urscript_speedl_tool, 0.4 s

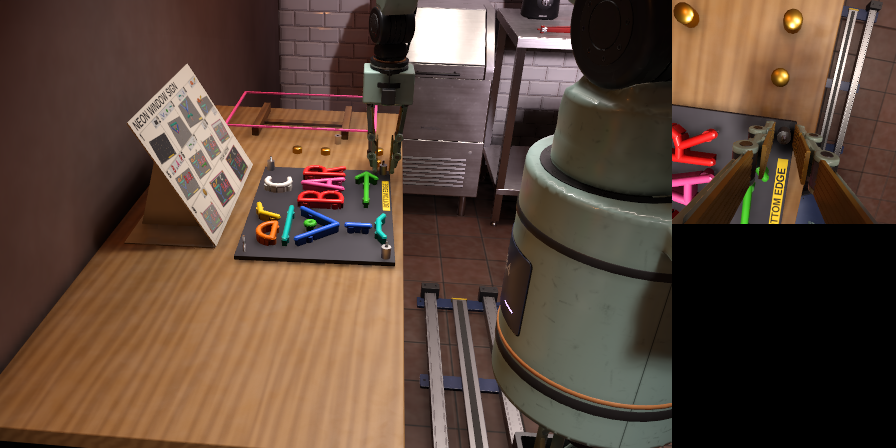R 133 651 1512, 0 100 0, 100 0 -5, 29. Base. Camera 694, 1 48 88, 100 -2 0

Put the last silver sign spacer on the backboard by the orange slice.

speedl(in_tool([0.007, -0.004, -0.106, 0.00, 0.00, 0.00]), a=5)
rq_move(213)
set_base([0.000, 0.000, 0.000])
